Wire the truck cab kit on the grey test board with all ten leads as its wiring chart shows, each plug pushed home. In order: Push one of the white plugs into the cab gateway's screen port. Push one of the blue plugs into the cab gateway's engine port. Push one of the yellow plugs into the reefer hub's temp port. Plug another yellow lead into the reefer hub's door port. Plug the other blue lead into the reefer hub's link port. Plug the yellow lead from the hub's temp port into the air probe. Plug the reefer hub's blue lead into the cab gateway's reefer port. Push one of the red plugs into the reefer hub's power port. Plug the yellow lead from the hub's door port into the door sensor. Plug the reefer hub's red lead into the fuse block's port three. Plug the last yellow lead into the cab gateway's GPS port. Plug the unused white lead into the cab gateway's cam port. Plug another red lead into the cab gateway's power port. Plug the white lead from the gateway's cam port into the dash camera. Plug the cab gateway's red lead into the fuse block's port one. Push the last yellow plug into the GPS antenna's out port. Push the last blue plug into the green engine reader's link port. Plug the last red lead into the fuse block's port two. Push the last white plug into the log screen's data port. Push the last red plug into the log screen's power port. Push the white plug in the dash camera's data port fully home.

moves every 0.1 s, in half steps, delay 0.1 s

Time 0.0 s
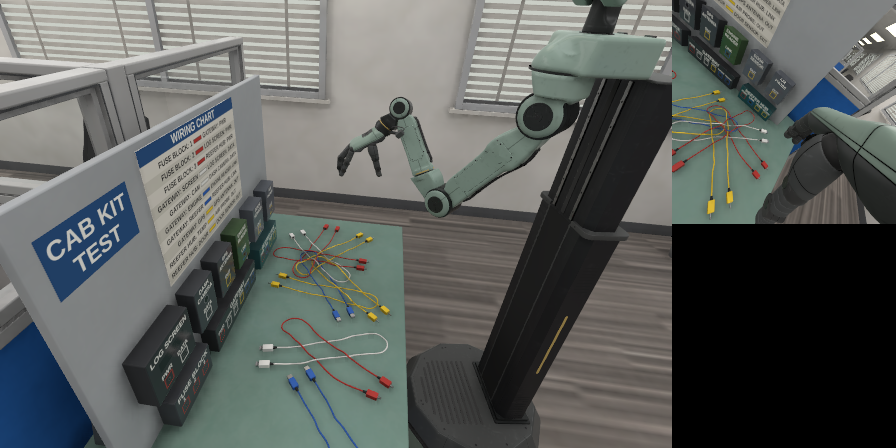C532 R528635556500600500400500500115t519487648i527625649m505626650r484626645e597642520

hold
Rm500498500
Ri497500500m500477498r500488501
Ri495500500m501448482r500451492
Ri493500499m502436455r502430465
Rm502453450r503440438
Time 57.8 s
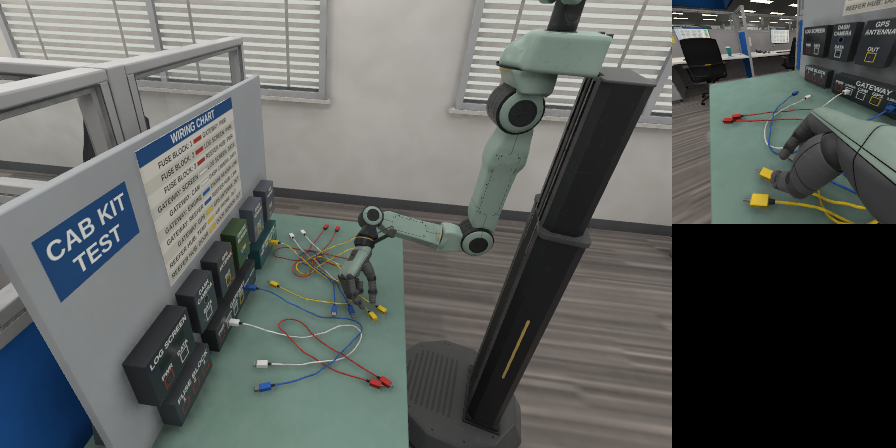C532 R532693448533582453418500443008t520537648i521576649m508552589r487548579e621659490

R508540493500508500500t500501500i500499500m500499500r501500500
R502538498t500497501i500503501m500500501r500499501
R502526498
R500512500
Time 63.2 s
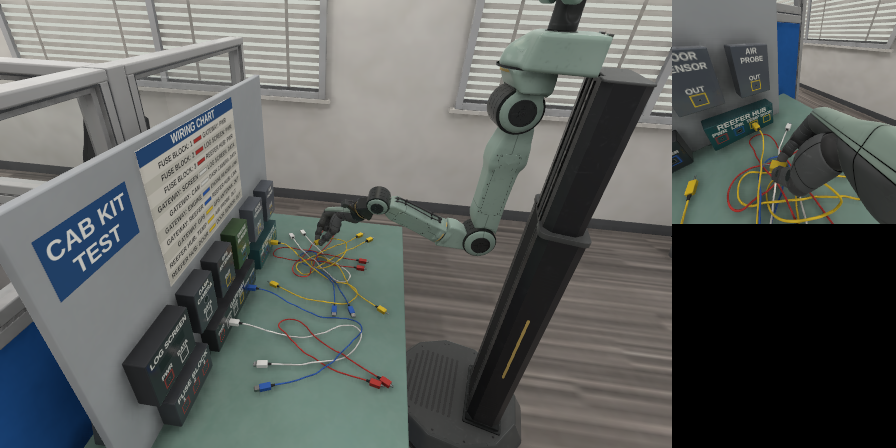C532 R493679511450583476460502592001t520541648i522569650m508554576r486552567e619659491

R470508545502536500500
R469508547502536500500t507536484i507465482r500500501
R469508547502536500500
R469510547502536502500
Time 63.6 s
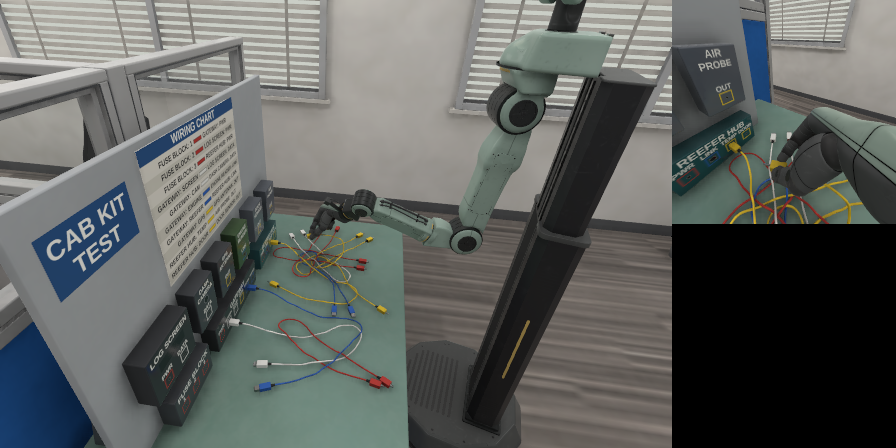C532 R487680520445583490484501599001t521541648i522569650m508554576r486552567e608658491

R466514544502534502500
R452526534502524500500
R438538523502514500500
R437538515
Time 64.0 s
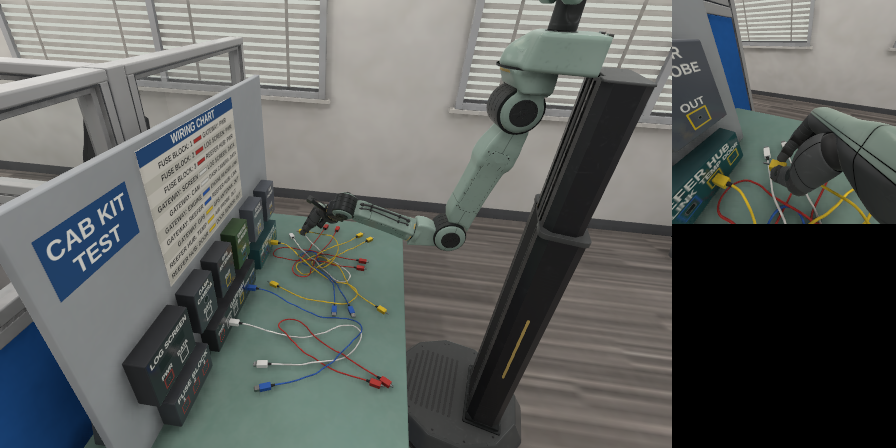C532 R477684532443582506511500599001t523541648i522569650m508554576r486552568e594656492

R445532508
R456522505500500500500
R467514503
R481506502
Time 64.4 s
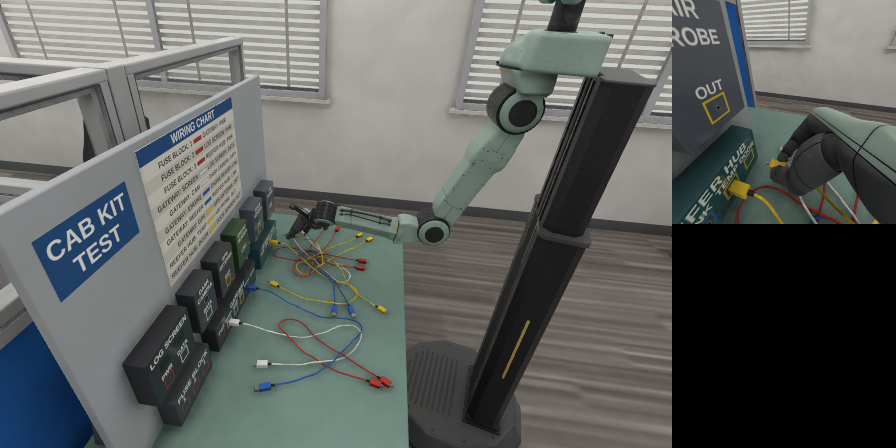C532 R464691535443582508514500599001t523541648i522569650m508554576r486552568e582652493

Rt504533486i507467484
Rt503530488i506470486r500500499
Rt502523492i504477491m500501498
Rt502516495i503484494
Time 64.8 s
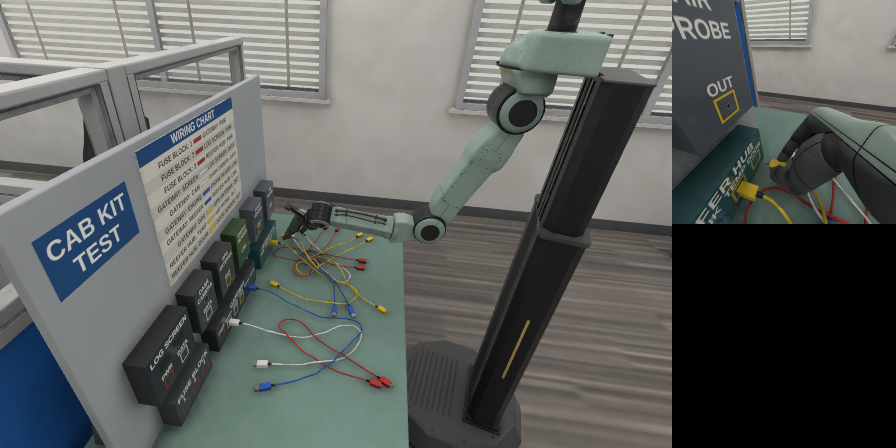C532 R462692535443582508514500599001t523541648i522569650m508554576r486552567e580651493

Rt501516495m500500499
Rm500499501
hold
R500500500
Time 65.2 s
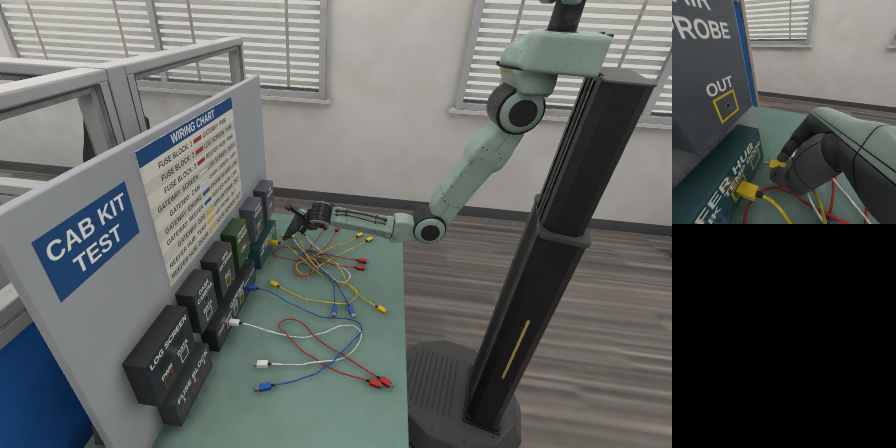C532 R462692535443582508514500599003t523540648i522569650m508554574r486552567e580651493

R493500503500498500500
R484500507500496500500
R485500505
R489498502
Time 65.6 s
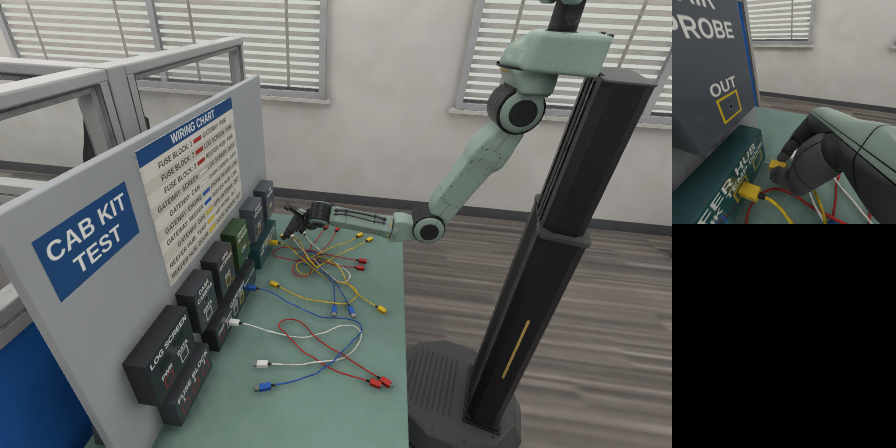C532 R460692535443582507512500599002t523540648i522569650m508554575r486552567e578650494

R489498502
R489500502
R489500502
R489500502
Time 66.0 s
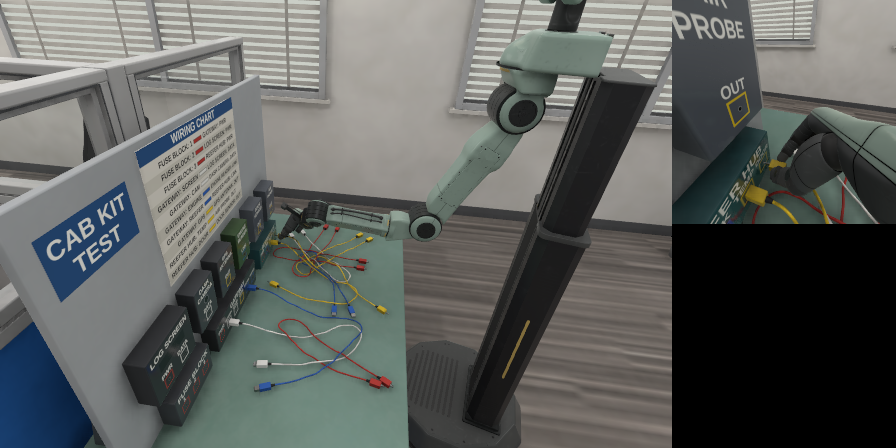C532 R458692536443582507512500599002t523540648i522569650m508554575r486552567e576649494

R492500500
Rt502521493i503479492r500500501
Rt502525491i504476490
Rt503528489i505472488
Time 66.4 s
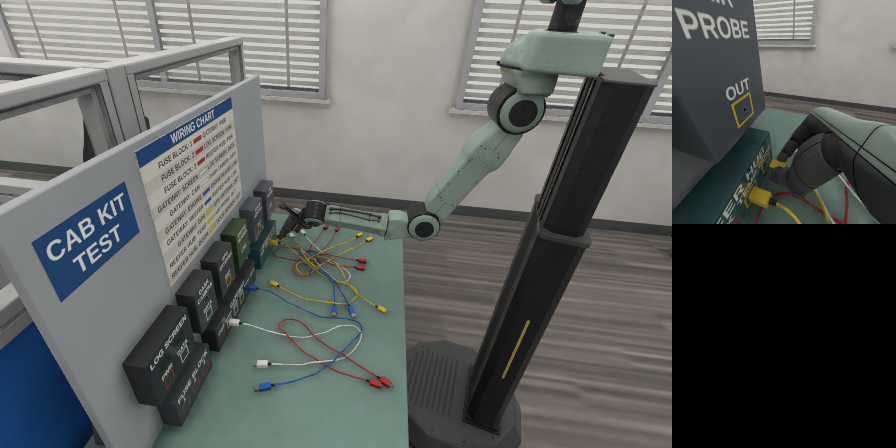C532 R457692536443582507512500599002t522540648i522569650m508554575r486552567e575649494

Rt503531487i506469485
Rt504535485i507466483
Rt504536484i506464481
hold
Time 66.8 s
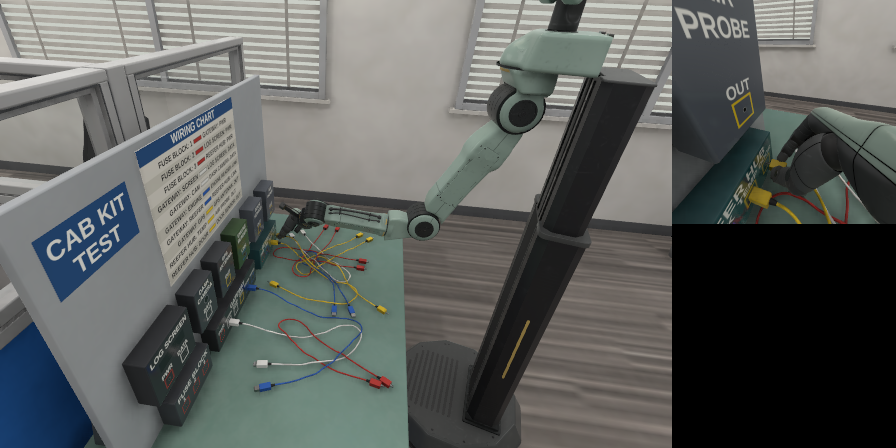C532 R457692536443582507512500599001t522541648i522569650m508554575r486552568e575649494

R492500498500508500500
R488502497500514500500
R486502499500516500500
R484504499500514500500
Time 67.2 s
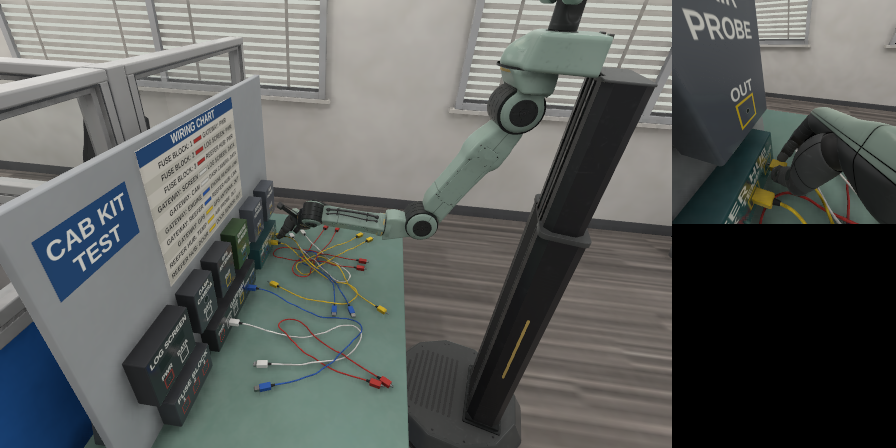C532 R456692536443582510517500598001t521541648i522569650m508554575r486552568e572647494

R480504498500508500500
R480506500
R477506501
R479506502t505535484
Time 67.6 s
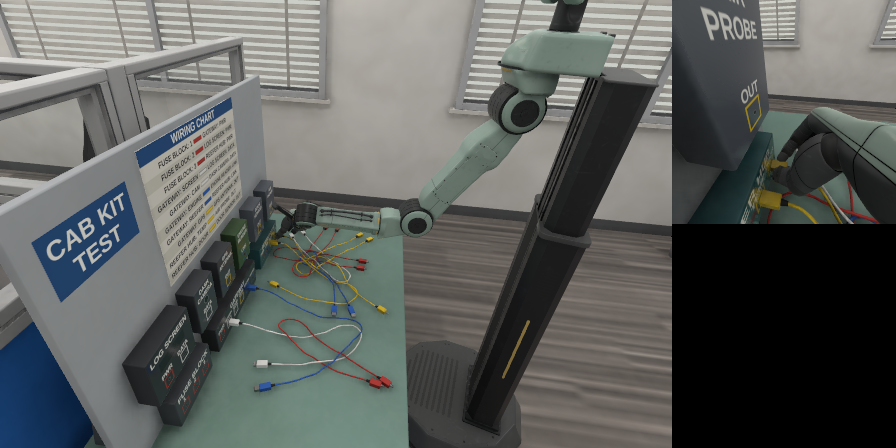C532 R455692536444582514524500597001t519542648i522569650m508554575r486552568e567644493

R479506502
hold
hold
hold
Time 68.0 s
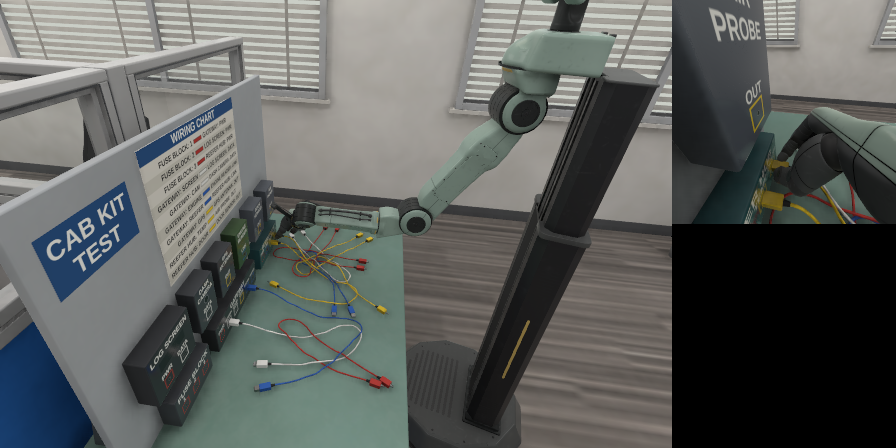C532 R454692536445582514525500597000t518542647i522570650m508554575r486552568e566644493

R493506503500490500500
R503504503500482500500
R503502503500486500500
R502502502
